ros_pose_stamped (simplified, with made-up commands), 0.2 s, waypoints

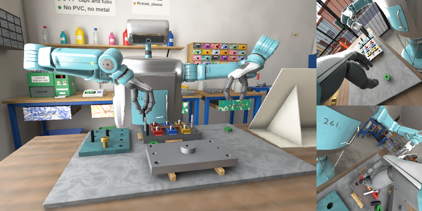R 378 -57 986, -3 7 -100, -25 96 7, 2, tips 15 36 124, 24 51 125, 6 55 125. L 429 306 1035, 0 0 -100, -8 100 0, 41, tips 15 -18 124, 23 -74 126, 7 -74 125. Base. Camera 1033 -118 1136, -96 18 -19, 18 98 0
right_pose: {position: {x: 0.3777, y: -0.0569, z: 0.9860}, orientation: {x: 0.128, y: -0.991, z: -0.034, w: 0.010}}
right_gripper: {position: 0.0020}
right_thumb: {thumb_x: 0.0155, thumb_y: 0.0362, thumb_z: 0.1239}
right_index: {index_x: 0.0243, index_y: 0.0512, index_z: 0.1251}
right_middle: {middle_x: 0.0061, middle_y: 0.0553, middle_z: 0.1251}
left_pose: {position: {x: 0.4290, y: 0.3057, z: 1.0351}, orientation: {x: 0.042, y: -0.999, z: 0.002, w: 0.001}}
left_gripper: {position: 0.0409}
left_thumb: {thumb_x: 0.0153, thumb_y: -0.0185, thumb_z: 0.1243}
left_index: {index_x: 0.0234, index_y: -0.0745, index_z: 0.1256}
left_middle: {middle_x: 0.0068, middle_y: -0.0743, middle_z: 0.1251}
base: {forward: 0.0000, left: 0.0000, turn_left: 0.000}

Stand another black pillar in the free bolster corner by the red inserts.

right_pose: {position: {x: 0.3775, y: -0.0573, z: 0.9786}, orientation: {x: 0.129, y: -0.991, z: -0.035, w: 0.010}}
right_gripper: {position: 0.0004}
right_thumb: {thumb_x: 0.0164, thumb_y: 0.0451, thumb_z: 0.1210}
right_index: {index_x: 0.0223, index_y: 0.0477, index_z: 0.1236}
right_middle: {middle_x: 0.0058, middle_y: 0.0508, middle_z: 0.1227}
left_pose: {position: {x: 0.4285, y: 0.3050, z: 1.0358}, orientation: {x: 0.042, y: -0.999, z: 0.002, w: 0.001}}
left_gripper: {position: 0.0418}
left_thumb: {thumb_x: 0.0146, thumb_y: -0.0177, thumb_z: 0.1243}
left_index: {index_x: 0.0244, index_y: -0.0745, index_z: 0.1256}
left_middle: {middle_x: 0.0068, middle_y: -0.0744, middle_z: 0.1251}
base: {forward: 0.0003, left: -0.0001, turn_left: 0.000}
